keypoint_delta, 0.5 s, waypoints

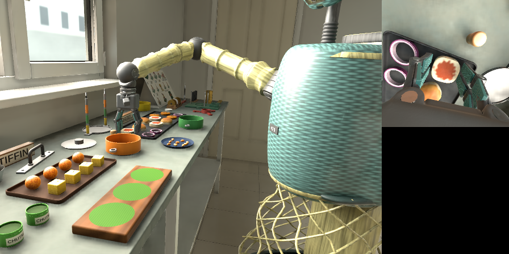R -249 304 1129, 0 100 1, -99 0 16, 67. Camera 331, 1 24 97, 100 -5 0

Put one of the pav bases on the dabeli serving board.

R500499500478501504521501497
